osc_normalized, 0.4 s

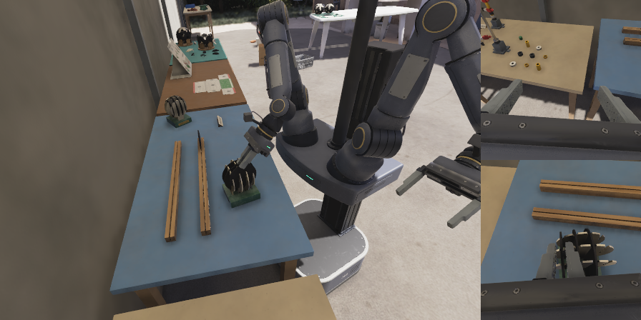R 431 -11 187, 67 -9 -74, -13 -99 0, 13. L 190 430 246, 88 -6 -47, -13 -98 -12, 110. Base. Camera 717 562 694, -35 -71 -61, -87 49 -7

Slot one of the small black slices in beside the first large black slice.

[0.013, 0.057, 0.003, 0.000, 0.000, 0.000, 0.76, 0.000, 0.000, 0.000, 0.000, 0.000, 0.000, -1.00, 0.000, 0.000, 0.000]
